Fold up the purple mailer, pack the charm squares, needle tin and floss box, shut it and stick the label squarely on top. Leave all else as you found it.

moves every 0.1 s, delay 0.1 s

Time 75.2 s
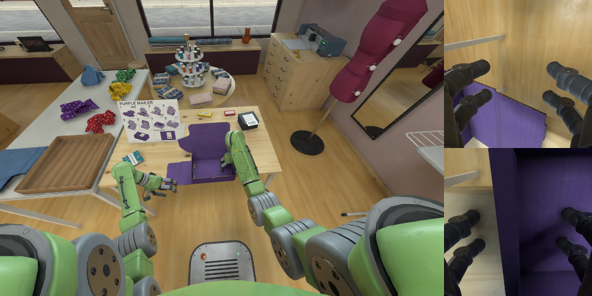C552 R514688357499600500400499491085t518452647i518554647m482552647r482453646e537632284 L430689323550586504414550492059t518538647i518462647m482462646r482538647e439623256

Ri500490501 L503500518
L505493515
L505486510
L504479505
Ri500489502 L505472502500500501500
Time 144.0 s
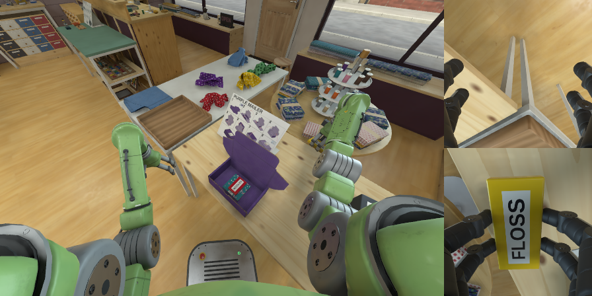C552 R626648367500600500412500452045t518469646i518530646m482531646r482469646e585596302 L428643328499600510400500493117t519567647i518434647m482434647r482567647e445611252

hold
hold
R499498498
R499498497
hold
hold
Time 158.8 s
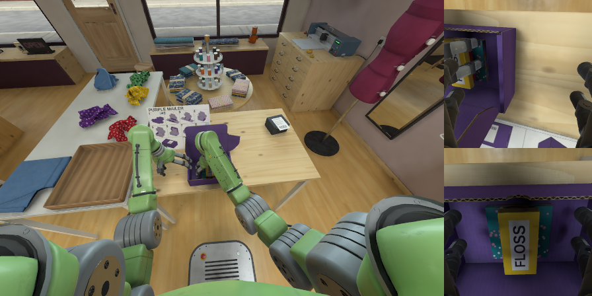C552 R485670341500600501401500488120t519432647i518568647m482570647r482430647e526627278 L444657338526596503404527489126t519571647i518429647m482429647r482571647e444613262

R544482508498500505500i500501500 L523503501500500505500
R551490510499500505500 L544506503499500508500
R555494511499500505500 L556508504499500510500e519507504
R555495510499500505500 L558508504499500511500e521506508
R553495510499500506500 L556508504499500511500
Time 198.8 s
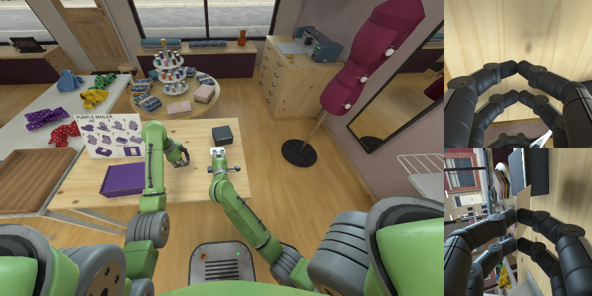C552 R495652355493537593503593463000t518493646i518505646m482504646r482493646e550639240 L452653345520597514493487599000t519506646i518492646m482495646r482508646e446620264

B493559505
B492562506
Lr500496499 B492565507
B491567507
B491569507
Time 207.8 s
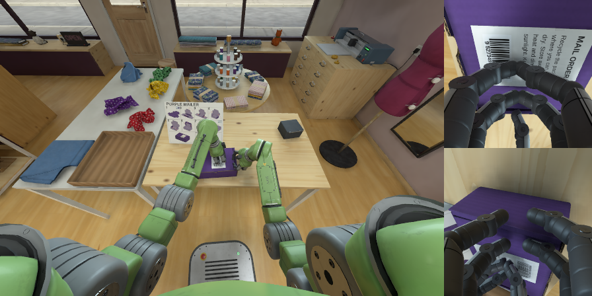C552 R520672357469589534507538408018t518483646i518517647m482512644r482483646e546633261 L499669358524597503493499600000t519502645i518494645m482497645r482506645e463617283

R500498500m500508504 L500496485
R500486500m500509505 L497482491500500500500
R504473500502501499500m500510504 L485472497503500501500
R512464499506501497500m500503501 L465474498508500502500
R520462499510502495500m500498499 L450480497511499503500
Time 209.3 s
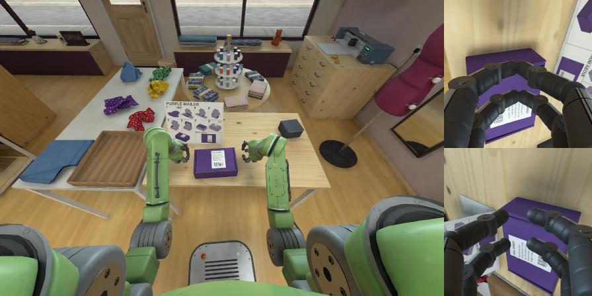C552 R531651358479584551506553415018t518483646i518517647m482517646r482483646e548631256 L452651353512592538493463592000t519505646i518493646m482495646r482507646e448626259

hold
R502497498t500497500i500503500m500503500r500496500 L498497498t500499499i500502499m500502499r500498499
R511483491t500491500i500509500m500509500r500491500 L489483489501500500500t500506500i500495500m500494500r500505500
R522467483t500486500i500514500m500514500r500486500 L479467479502500500500t500520501i500481501m500480501r500519501
R529457479t500483500i500517500m500517500r500483500 L474458473503501501500t500528501i500473501m500471501r500527501
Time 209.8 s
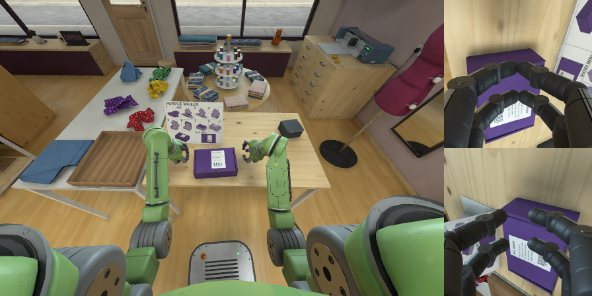C552 R533649356479584551506553415024t518480646i518520647m482520646r482480646e548630255 L451648351511592538493462592000t519507645i518492646m482494646r482509646e448625258

R528459480t500487500i500513500m500513500r500486500 L474459473502501501500i500477501m500475501
R518474487m500508500 L483474483t500511500i500487500m500486500
R507490495 L493490494500500500500r500504500
Li500499500m500499500
Lt500499500
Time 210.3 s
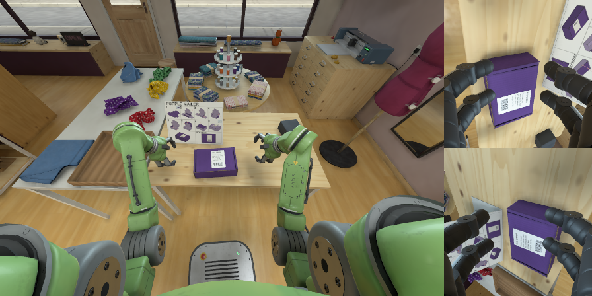C552 R543633350479583551506553416058t518462646i518537647m482537647r482462646e549625256 L441633343511590541494459591053t519535647i518466647m482465647r482535647e446621255

Li500501500m500501500r500499500
hold
R501498497 L500498497
R501499497 L500499497t500499500m500501500r500499500
hold
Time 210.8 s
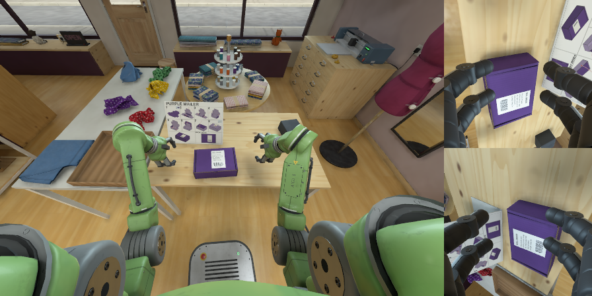C552 R543633349479584551506553415059t518462646i518537647m482537647r482462646e549625255 L441633342511590541494459591052t519534647i518466647m482466647r482534647e446620254

R500500499 L500500499r500499500
hold
hold
hold
hold
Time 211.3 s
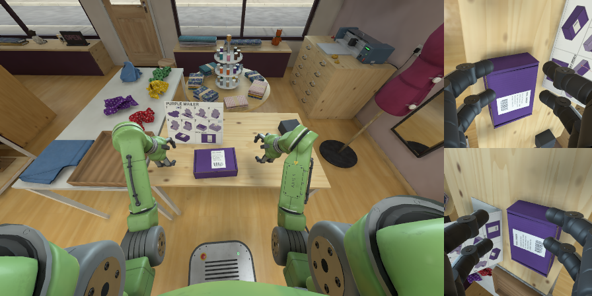C552 R544633349479584551506553415059t518462646i518537647m482537647r482462646e549625255 L441633342511590541494459591051t519533647i518466647m482466647r482534647e446620254

hold
hold
hold
R500499499
hold
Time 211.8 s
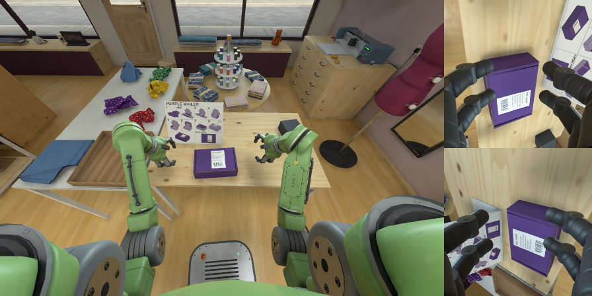C552 R544633349479584551506553415059t518462646i518537647m482537647r482462646e549625255 L441633342511590541494459591051t519533647i518466647m482466647r482533647e446620254

done
